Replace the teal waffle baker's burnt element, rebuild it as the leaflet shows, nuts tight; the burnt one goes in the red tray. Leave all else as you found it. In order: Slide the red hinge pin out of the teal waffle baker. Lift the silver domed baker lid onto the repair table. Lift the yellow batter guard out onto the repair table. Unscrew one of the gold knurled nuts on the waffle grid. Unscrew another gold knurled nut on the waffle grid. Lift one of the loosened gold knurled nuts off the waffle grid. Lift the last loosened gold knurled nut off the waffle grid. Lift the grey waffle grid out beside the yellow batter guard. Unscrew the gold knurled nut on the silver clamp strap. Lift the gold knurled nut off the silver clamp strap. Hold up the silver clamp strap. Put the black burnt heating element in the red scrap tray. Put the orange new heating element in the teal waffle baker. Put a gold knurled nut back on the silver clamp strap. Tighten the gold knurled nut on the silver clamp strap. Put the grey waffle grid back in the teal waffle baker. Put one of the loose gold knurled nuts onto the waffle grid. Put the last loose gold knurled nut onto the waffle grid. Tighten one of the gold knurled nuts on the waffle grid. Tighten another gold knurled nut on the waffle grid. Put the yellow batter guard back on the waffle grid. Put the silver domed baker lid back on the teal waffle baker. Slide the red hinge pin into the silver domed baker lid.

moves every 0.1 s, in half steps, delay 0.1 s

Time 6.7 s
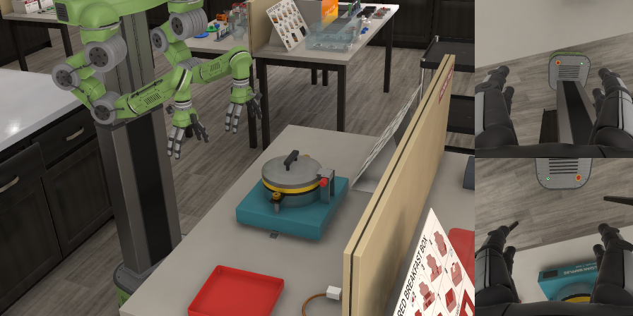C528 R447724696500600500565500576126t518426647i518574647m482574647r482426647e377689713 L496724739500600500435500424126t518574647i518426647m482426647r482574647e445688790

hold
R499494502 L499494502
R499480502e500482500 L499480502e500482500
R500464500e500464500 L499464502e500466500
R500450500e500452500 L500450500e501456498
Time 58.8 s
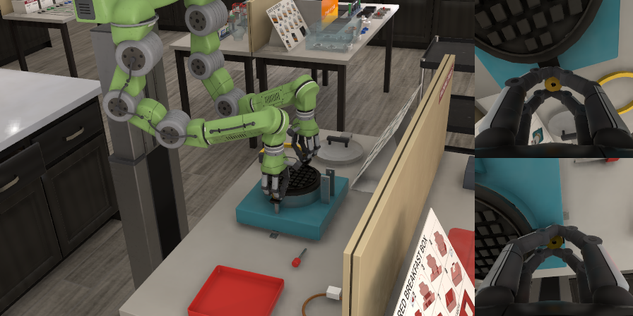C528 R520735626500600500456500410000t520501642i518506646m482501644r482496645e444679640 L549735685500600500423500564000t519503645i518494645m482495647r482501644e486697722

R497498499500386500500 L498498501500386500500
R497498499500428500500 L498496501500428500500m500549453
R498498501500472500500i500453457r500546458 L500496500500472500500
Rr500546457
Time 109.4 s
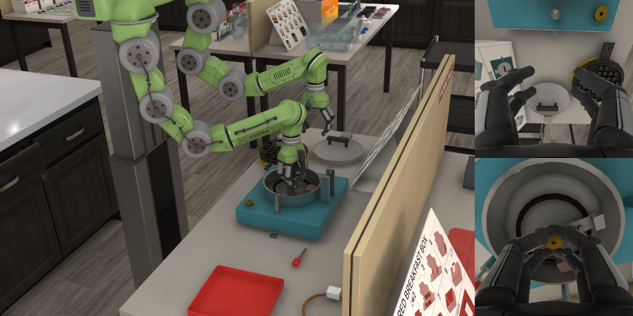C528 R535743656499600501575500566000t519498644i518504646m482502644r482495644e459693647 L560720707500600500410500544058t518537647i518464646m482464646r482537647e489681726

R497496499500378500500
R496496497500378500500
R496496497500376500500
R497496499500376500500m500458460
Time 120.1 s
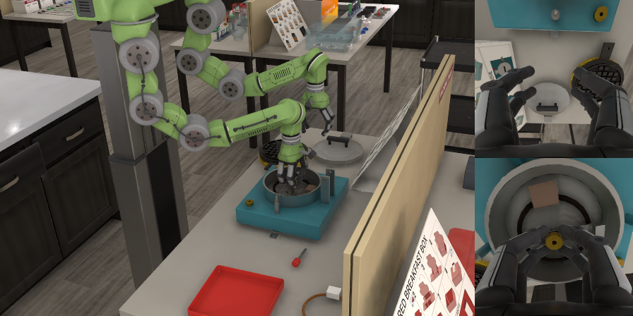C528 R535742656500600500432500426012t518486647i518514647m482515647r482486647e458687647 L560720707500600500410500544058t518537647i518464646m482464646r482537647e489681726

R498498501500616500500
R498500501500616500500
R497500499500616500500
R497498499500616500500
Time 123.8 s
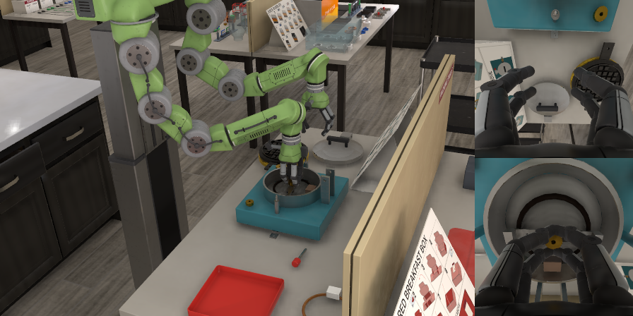C528 R535742656500600500529500596000t519498644i518505645m482502645r482496645e459693647 L560720707500600500410500544058t518537647i518464646m482464646r482537647e489681726

R497498499500384500500
R497498499500384500500
R497498499500384500500i500479488m500481489
R498498501500384500500
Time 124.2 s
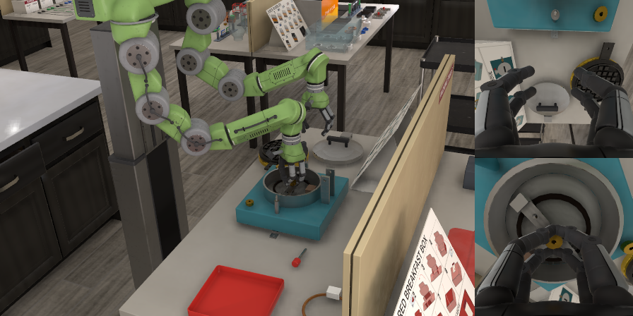C528 R535742656499600500448500585000t519499645i518505646m482502645r482495645e459691647 L560720707500600500410500544058t518537647i518464646m482464646r482537647e489681726

R498498501500384500500r500521489
R497498499500384500500
R497498499500384500500
R498498501502386499500r500521488
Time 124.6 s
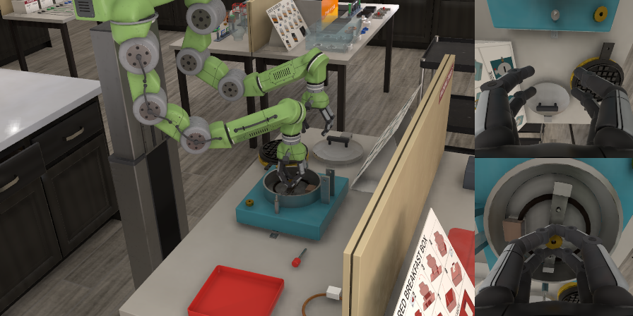C528 R535742656499600499402499517000t519499645i518505646m482502644r482495646e459690647 L560720707500600500410500544058t518537647i518464646m482464646r482537647e489681726

R498500501502386499500m500482490
R497498499500384500500
R497498499499384498500
R498498501499384498500
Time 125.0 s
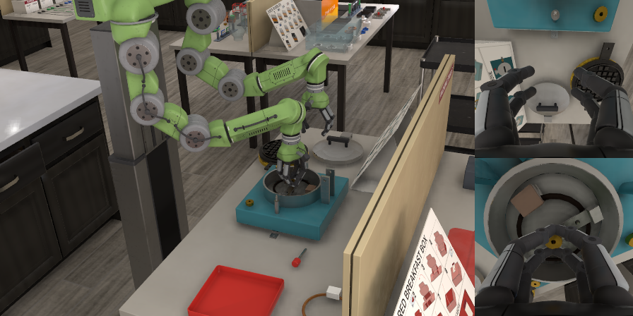C528 R535742656499600499421499438000t519498645i518505646m482501644r482495646e459688647 L560720707500600500410500544058t518537647i518464646m482464646r482537647e489681726

R498498501500384500500
R498498501500384500500
R500498500502392499500e502496499
R497500499500432500500
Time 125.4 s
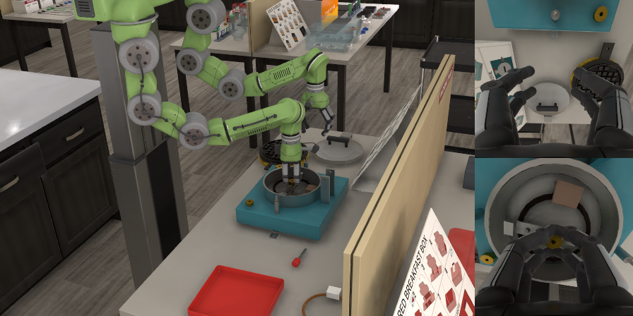C528 R535742656500600499493499400000t519499645i518505645m482501644r482495646e458686647 L560720707500600500410500544058t518537647i518464646m482464646r482537647e489681726

R498500501500474500500
Rt499510494i500482491m500485492r500518490
Rt499508496i500486493m500489494r500515492
Ri500485493m500488494r500516492
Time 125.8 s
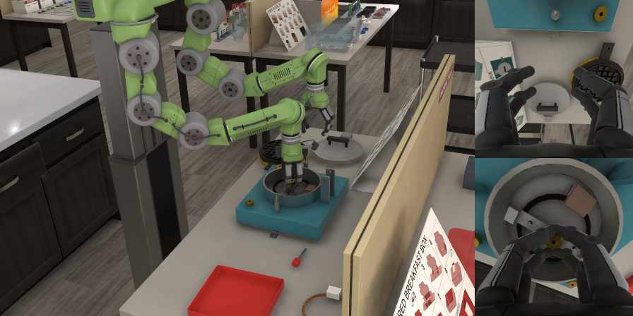C528 R535742656500600500514500401000t519498645i518505646m482501644r482495646e458686647 L560720707500600500410500544058t518537647i518464646m482464646r482537647e489681726

R498498501500500500500t499501498i500492495m500495497r500508495
R498498501500498500500t499488501i500507500m500510501r500493500
R498498501500496500500t499480502i500518501m500520502r500482501
Rt499478502i500521502m500523503r500479502
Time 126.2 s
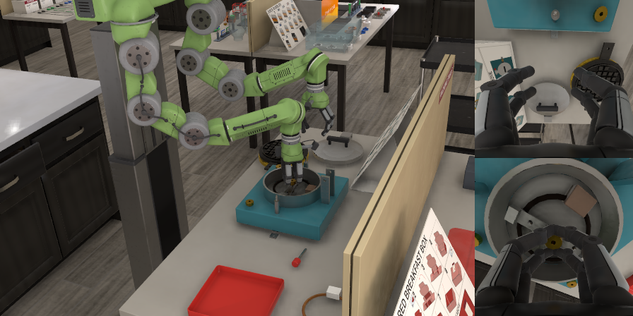C528 R535742656500600500515500401000t519493645i518506645m482504644r482494645e458686647 L560720707500600500410500544058t518537647i518464646m482464646r482537647e489681726

Ri500519501m500521502r500482501
R499500498t500495500i500508500m500509500r500493500
R506500499500502500500i500501500m500501500r500499500
R513498500500504500500t500501500
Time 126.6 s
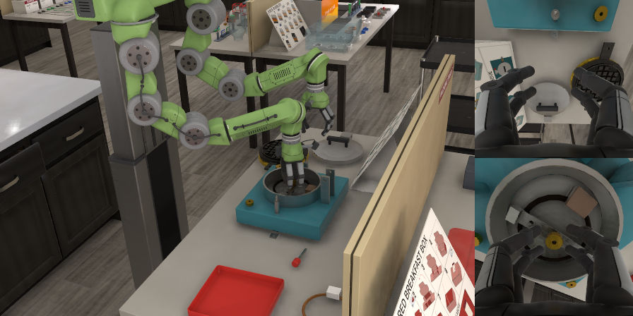C528 R535742656500600500516500401034t518475646i518526646m482526646r482475646e458686647 L560720707500600500410500544058t518537647i518464646m482464646r482537647e489681726

R519496502
R519496502
R510496502
hold
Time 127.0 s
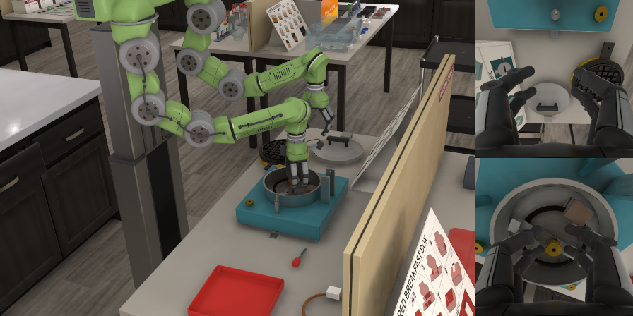C528 R539742656500600500514500401032t518476646i518524646m482524647r482476646e462684647 L560720707500600500410500544058t518537647i518464646m482464646r482537647e489681726

hold
hold
R497500499501504497500t500505500i500495500m500495500r500505500
Rt500510500i500490500r500510500
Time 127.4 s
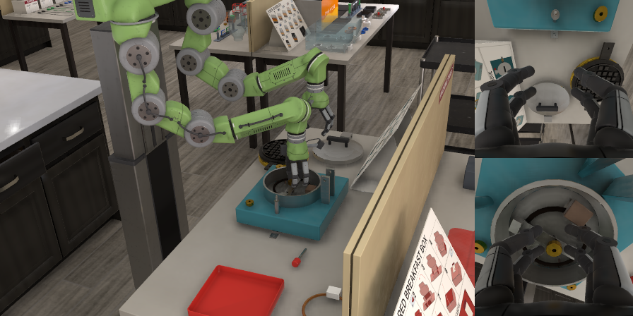C528 R539741656500600500514500401031t518476646i518524646m482524647r482476646e462684647 L560720707500600500410500544058t518537647i518464646m482464646r482537647e489681726

R497500499502504499500t500505500i500495500m500495500r500505500
Rt500505500i500495500m500498500r500501500
R497500499500500500500t500501499i500498499m500496498r500504498
R497498499t500506498i500491497m500488496r500512496
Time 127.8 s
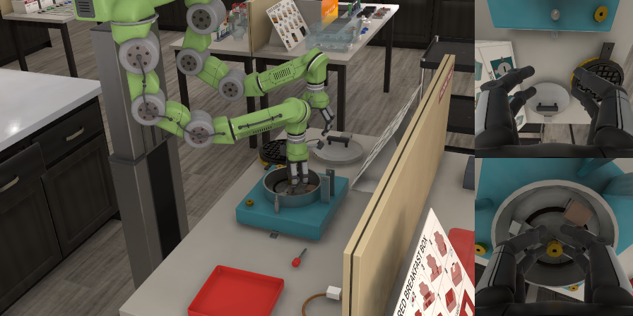C528 R539742656501600501511500401016t518484646i518517647m482521647r482481647e462685647 L560720707500600500410500544058t518537647i518464646m482464646r482537647e489681726

R497490499t500511496i500484493m500481493r500520493
R497478499t500513494i500480491m500476490r500524490
R497462499500502500500i500486493
R497452495500506500500t500503498i500495498m500481493r500519492
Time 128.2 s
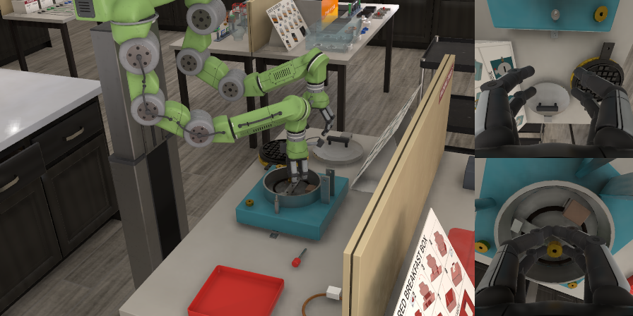C528 R539740656501600500512500401000t518493643i518505642m482519646r482483646e462684647 L560720707500600500410500544058t518537647i518464646m482464646r482537647e489681726

R501454479500518500500t500496501i500505502m500491497r500509497
R503462461500534500500t500493503i500510504m500495499r500505499
R506464437500558500500
R508464418500576500500t500502499i500498499m500487495r500513495
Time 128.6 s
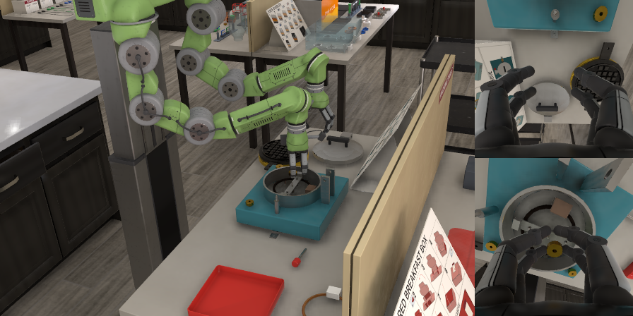C528 R540730651501600500493500400006t518488645i518510644m482520647r482482647e463681646 L560720707500600500410500544058t518537647i518464646m482464646r482537647e489681726

R510466408500586500500t500511495i500486493m500478491r500522490
R510478408499586503500t500512495i500483492m500476490r500524490
R508504418499576503500i500489495r500523490
R507532429498566501500t500499500i500499500m500486495r500514495
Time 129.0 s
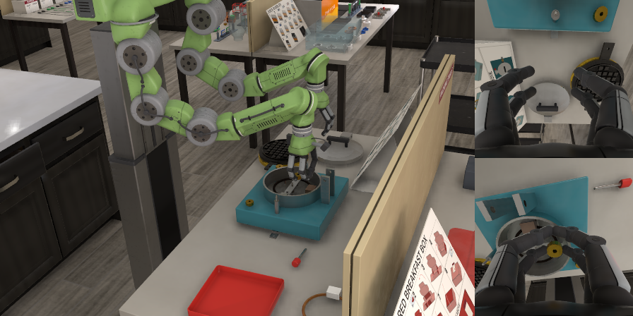C528 R542725632500600500437500422000t518493643i518504641m482519646r482483646e466679640 L560720707500600500410500544058t518537647i518464646m482464646r482537647e489681726

R506562437499560498500t500492503i500510504m500495499r500504499
R506580439499556498500
R504584445499552498500t500497501i500505501m500491497r500509497
R505574451499546498500t500507497i500491496m500482493r500518493
